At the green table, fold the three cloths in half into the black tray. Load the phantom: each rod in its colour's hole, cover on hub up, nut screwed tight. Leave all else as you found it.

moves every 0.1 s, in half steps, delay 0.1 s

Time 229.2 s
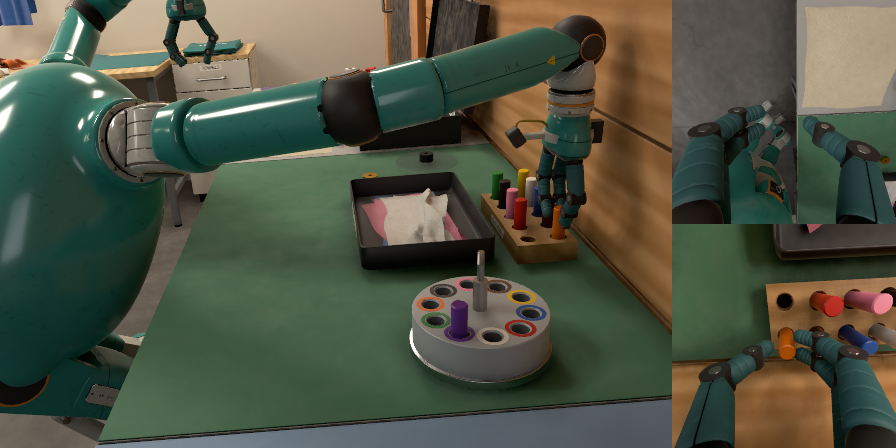C524 R575589447500600500496500600022t500480646i512518646m488519647e502543436 L413549613500600501600500493042t500530646i512471647m488471646e348522632

hold
Rt500506500m500494500
Rt500506500i500494500m500494500
Rt500506500i500494500m500494500
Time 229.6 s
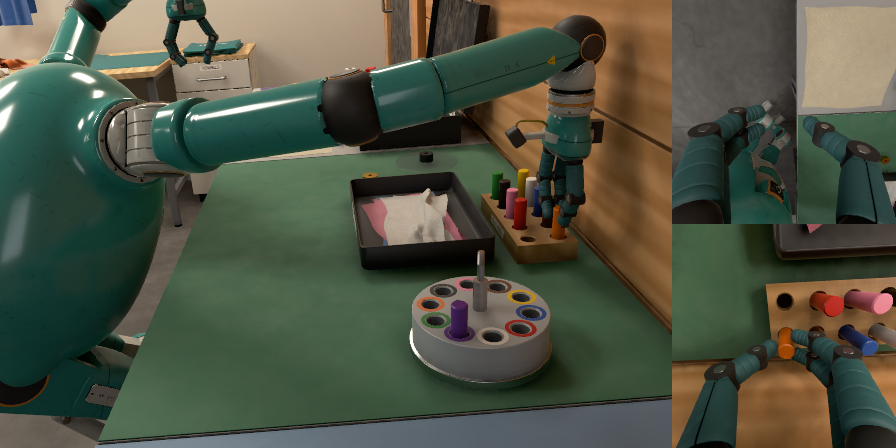C524 R575589447500600500496500600013t500485646i512515647m488514647e502543436 L413549613500600501600500493042t500530646i512471647m488471646e348522632

Rt500500499i500494499m500499499
Rt500504498i500497498m500496498
Rt500509496i500494497m500492497
Rt500514494i500493496m500490496
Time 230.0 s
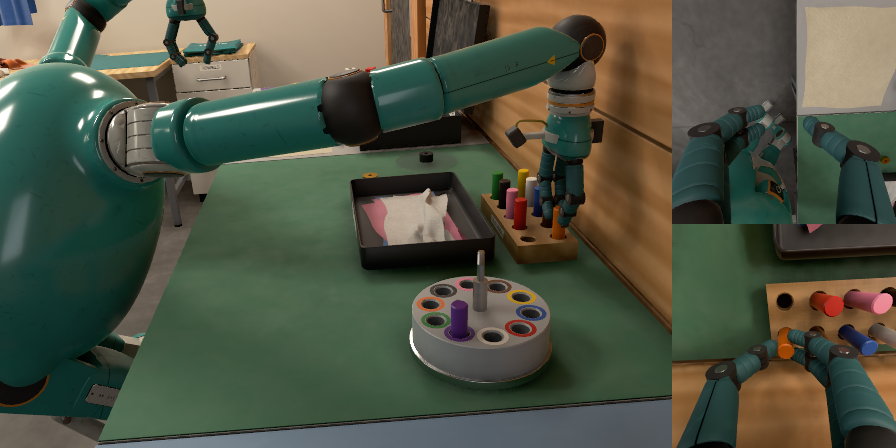C524 R575589447500600500496500600009t500486646i512512647m488512647e502543436 L413549613500600501600500493042t500530646i512471647m488471646e348522632

Rt500511496i500494498m500492497
hold
Ri500494498
hold
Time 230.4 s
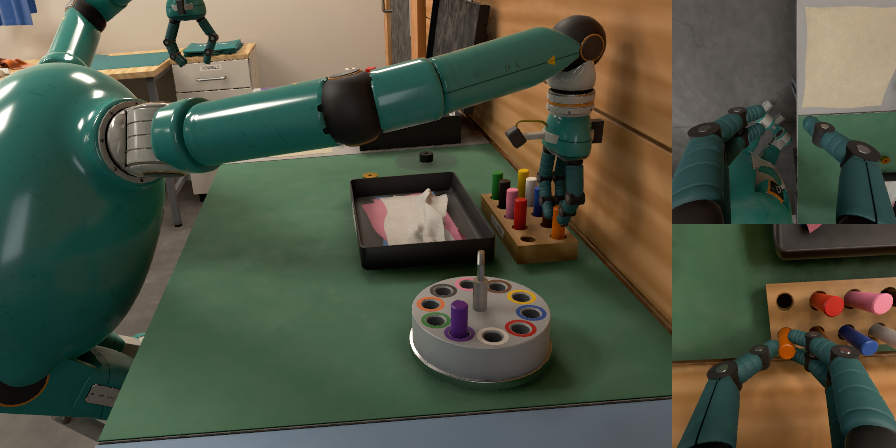C524 R575589447500600500496500600008t500487645i512512647m488512647e502543436 L413549613500600501600500493042t500530646i512471647m488471646e348522632

hold
R500496500
R500490500t500510496i500492497m500491497
R500484500
R500480500t500511496
R500478500t500511495m500491496
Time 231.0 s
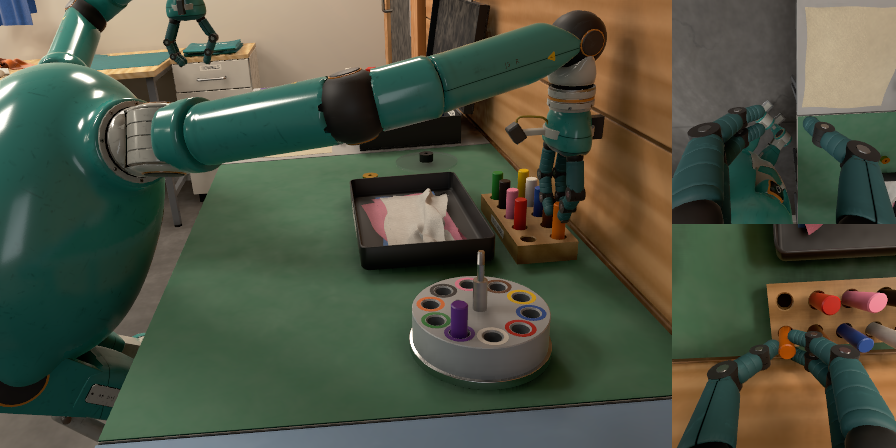C524 R575586447500600500496500600008t500487645i512512647m488512647e502543437 L413549613500600501600500493042t500530646i512471647m488471646e348522632

R500476500
R498474500
R499472496
R497470485
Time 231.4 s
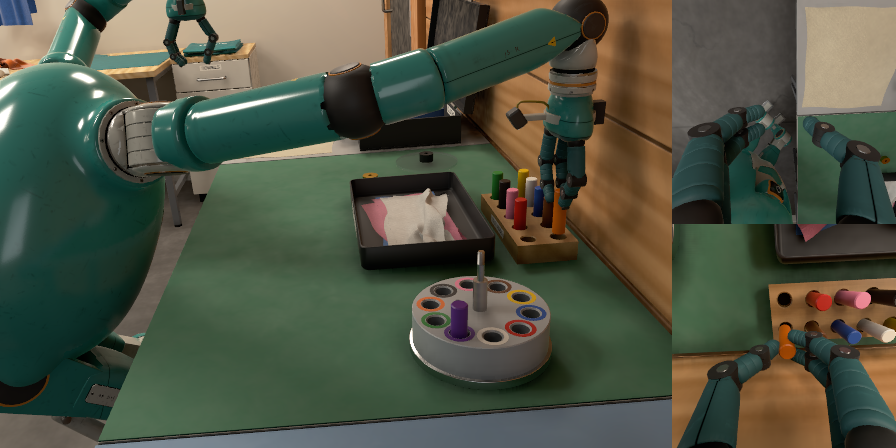C524 R574581447500600501496499600008t500488645i512512647m488512647e503541439 L413549613500600501600500493042t500530646i512471647m488471646e348522632

R493468476
R492468472
R493472474
R496480483
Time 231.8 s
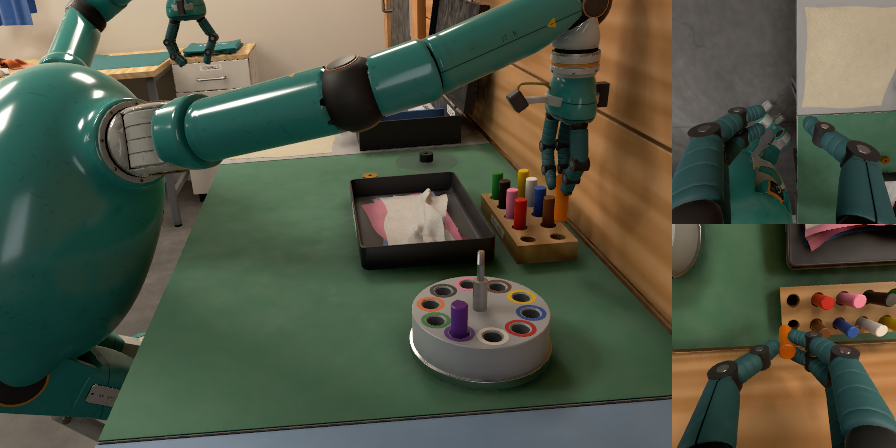C524 R573574442500600501496499600008t500488645i512512647m488512647e503539438 L413549613500600501600500493042t500530646i512471647m488471646e348522632

R497486487
R497492493
hold
hold
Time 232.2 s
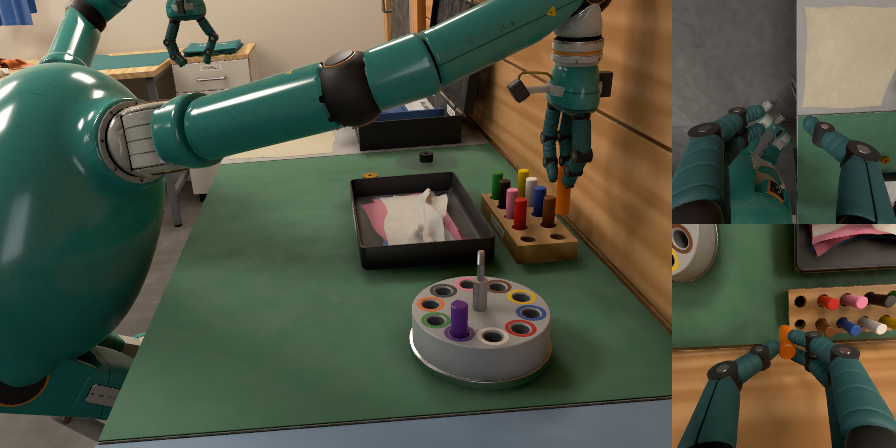C524 R572571439500600501496499600008t500488645i512512647m488512647e502538439 L413549613500600501600500493042t500530646i512471647m488471646e348522632

hold
B500499495
B499498482
B497497468
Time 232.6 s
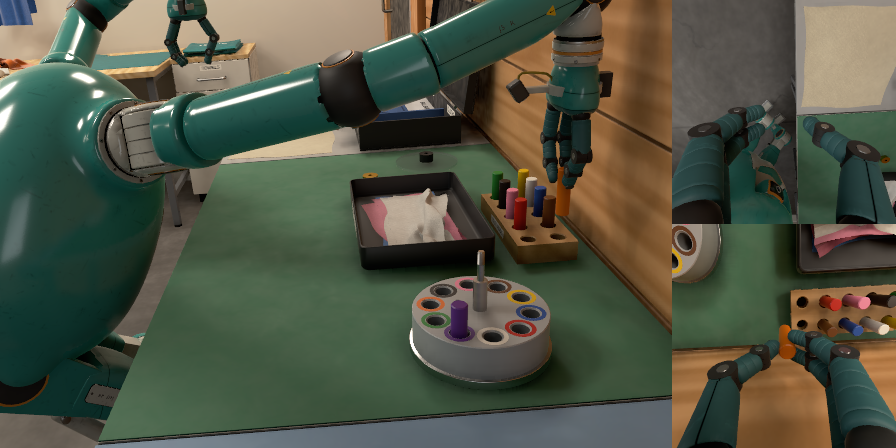C524 R571571435500600500498500600008t500488645i512512647m488512647e501538435 L416549612500600500600500490042t500530646i512471647m488471646e351522632

B497497463
R500500498500500500500 B498498473
hold
hold
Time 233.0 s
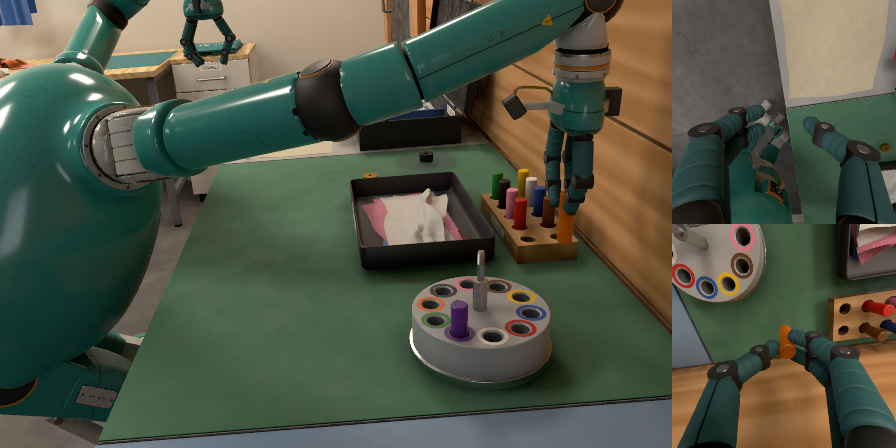C524 R565571417500600501506499600008t500488645i512512647m488512647e496538424 L425549606500600501598500482042t500530646i512471647m488471646e362522632

R500498502
hold
hold
hold
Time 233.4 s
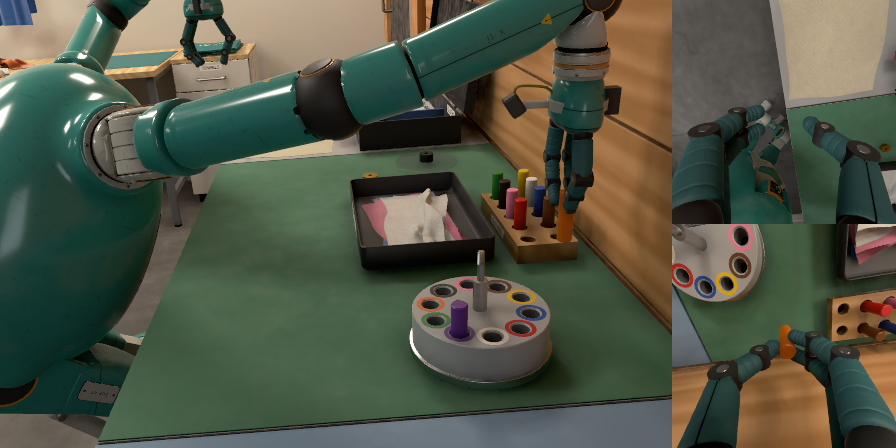C524 R566571418500600500506500600008t500488645i512512647m488512647e496538425 L424549607500600501599500483042t500530646i512471647m488471646e361522632

R488500497
R473498492
R458498485
R448498484502500498500
